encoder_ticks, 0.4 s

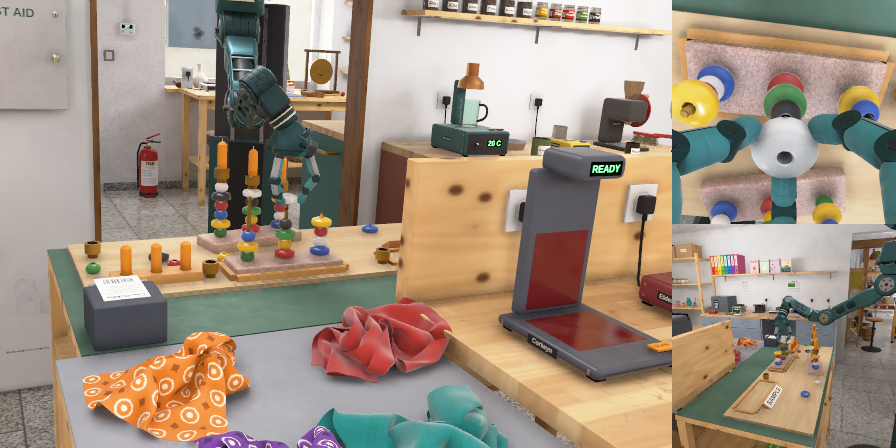R joints -17 53 62 41 -103 113, 593 230 177, 0 0 -100, 13 -99 0, 38, tips 0 -26 152, 24 14 152, -24 14 152. Torso joints 735. Base. Camera 2102 446 525, -96 -7 -26, -9 99 6
1855,2649,2749,2511,880,3334,38,0,-26,152,24,14,152,-24,14,152,735,0,0,2048

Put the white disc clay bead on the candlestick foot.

1855,2628,2717,2505,920,3299,23,0,-10,146,1,3,141,-2,1,141,735,0,0,2048
